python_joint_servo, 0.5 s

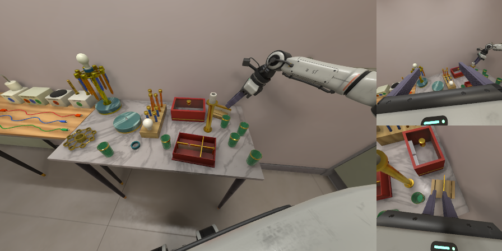R joints 90 64 -92 77 -75 64 -31, 589 -384 90, 35 31 -88, 65 -76 -2, 20. L joints 61 59 14 131 -86 92 25, 391 246 480, 81 -53 -25, -55 -83 -1, 128. Torso joints 266. Base. Head -17 46. Camera 147 -24 477, 67 -21 -72, -30 -96 0
right.servo_j([1.564, 1.119, -1.601, 1.342, -1.306, 1.117, -0.542])
right.gripper.move(0.020)
left.servo_j([1.067, 1.036, 0.243, 2.284, -1.495, 1.602, 0.433])
left.gripper.move(0.128)
torso.move(0.266)
base.move(0.000, 0.000, 0.000)
head.move(-0.301, 0.800)

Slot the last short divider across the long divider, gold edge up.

right.servo_j([1.520, 1.038, -1.581, 1.172, -1.251, 1.132, -0.720])
left.servo_j([1.065, 1.035, 0.244, 2.284, -1.496, 1.602, 0.433])
